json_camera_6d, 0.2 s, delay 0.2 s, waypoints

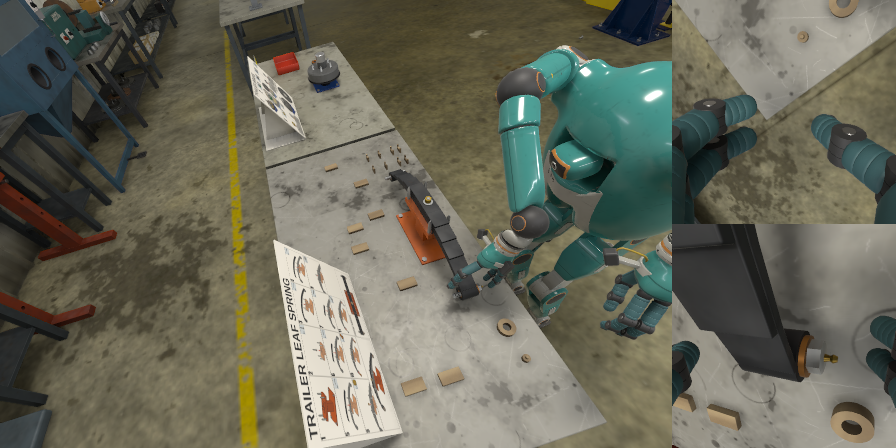R 367 157 819, -22 69 69, 95 -2 32, 110, tips 0 -64 146, 12 62 147, -12 63 147. L 506 166 552, -8 77 64, 48 -53 70, 35, tips 0 27 146, 12 -25 147, -12 -25 147. Base. Camera 864, -17 -62 -77
{"right": {"position": [0.367, 0.157, 0.819], "rotation": [-0.240, -0.725, 0.645, 0.946, -0.024, 0.325], "gripper": 0.110, "thumb": [0.000, -0.064, 0.146], "index": [0.012, 0.062, 0.147], "middle": [-0.012, 0.063, 0.147]}, "left": {"position": [0.506, 0.166, 0.552], "rotation": [-0.875, -0.358, 0.325, 0.478, -0.534, 0.698], "gripper": 0.035, "thumb": [0.000, 0.027, 0.146], "index": [0.012, -0.025, 0.147], "middle": [-0.012, -0.025, 0.147]}, "base": [0.000, 0.000, 0.000]}

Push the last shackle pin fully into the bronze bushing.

{"right": {"position": [0.398, 0.099, 0.795], "rotation": [-0.236, -0.721, 0.651, 0.948, -0.025, 0.317], "gripper": 0.111, "thumb": [0.000, -0.064, 0.146], "index": [0.012, 0.063, 0.147], "middle": [-0.012, 0.064, 0.147]}, "left": {"position": [0.505, 0.166, 0.553], "rotation": [-0.875, -0.358, 0.325, 0.477, -0.534, 0.698], "gripper": 0.034, "thumb": [0.000, 0.025, 0.146], "index": [0.012, -0.025, 0.147], "middle": [-0.012, -0.025, 0.146]}, "base": [0.001, 0.000, 0.000]}
